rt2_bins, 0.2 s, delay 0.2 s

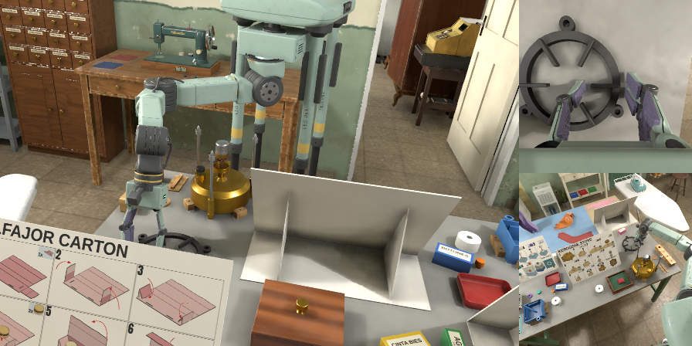R 901 -20 826, 31 6 -95, 20 -98 0, 66. Base. Camera 1593 509 1485, -83 -30 -47, -38 92 7

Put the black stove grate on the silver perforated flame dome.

0 128 128 128 128 128 128 174 128 128 128
